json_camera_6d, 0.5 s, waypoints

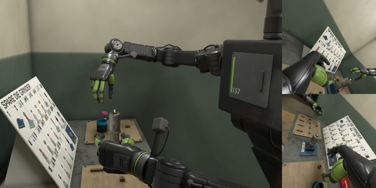R -143 16 1067, 0 98 20, -40 19 -90, 64, tips 15 7 124, 24 86 125, 6 86 125, -10 40 66, -21 39 60. L -73 112 694, -15 -21 97, 99 -1 15, 25, tips 15 -19 124, 15 -74 125, 7 -43 74, -10 -40 66, -21 -39 59. Base. Camera 415, 2 -98 -20
{"right": {"position": [-0.143, 0.016, 1.067], "rotation": [0.917, 0.084, -0.390, -0.399, 0.186, -0.898], "gripper": 0.064, "thumb": [0.015, 0.007, 0.124], "index": [0.024, 0.086, 0.125], "middle": [0.006, 0.086, 0.125], "ring": [-0.010, 0.040, 0.066], "little": [-0.021, 0.039, 0.060]}, "left": {"position": [-0.073, 0.112, 0.694], "rotation": [0.018, -0.978, -0.207, 0.988, -0.014, 0.152], "gripper": 0.025, "thumb": [0.015, -0.019, 0.124], "index": [0.015, -0.074, 0.125], "middle": [0.007, -0.043, 0.074], "ring": [-0.010, -0.040, 0.066], "little": [-0.021, -0.039, 0.059]}, "base": [0.000, 0.000, 0.000]}

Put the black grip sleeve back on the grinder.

{"right": {"position": [-0.172, 0.052, 1.155], "rotation": [0.812, 0.132, -0.568, -0.583, 0.165, -0.795], "gripper": 0.064, "thumb": [0.015, 0.007, 0.125], "index": [0.024, 0.086, 0.125], "middle": [0.006, 0.087, 0.125], "ring": [-0.010, 0.041, 0.066], "little": [-0.021, 0.039, 0.060]}, "left": {"position": [-0.073, 0.112, 0.694], "rotation": [0.018, -0.978, -0.208, 0.988, -0.014, 0.152], "gripper": 0.024, "thumb": [0.015, -0.019, 0.124], "index": [0.015, -0.075, 0.126], "middle": [0.007, -0.043, 0.074], "ring": [-0.010, -0.040, 0.066], "little": [-0.021, -0.039, 0.059]}, "base": [0.000, 0.000, 0.000]}
